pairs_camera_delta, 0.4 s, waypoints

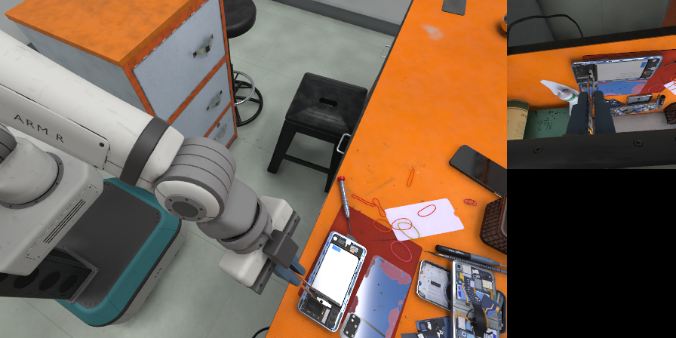R 61 156 390, 53 65 54, 51 -76 40, 6. Camera 516, -1 -47 -88

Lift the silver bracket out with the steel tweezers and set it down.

grip=-1
